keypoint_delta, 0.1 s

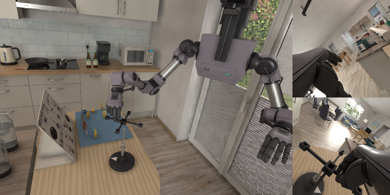R -94 511 797, 5 99 -12, -5 -12 -99, 0, tips 15 39 123, 21 55 125, 5 52 125, -12 42 56, -28 39 51. L 485 434 506, -37 84 -40, 59 54 60, 96, tips 15 12 123, 26 -105 124, 5 -106 125, -16 -106 122, -40 -102 103. Base. Camera 765, 5 42 91, 99 -11 0

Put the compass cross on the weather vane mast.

R504488468503501505507499496t504527486i499485494m500486493r500500500l500500501 L500500500500500500500500500 B500500500
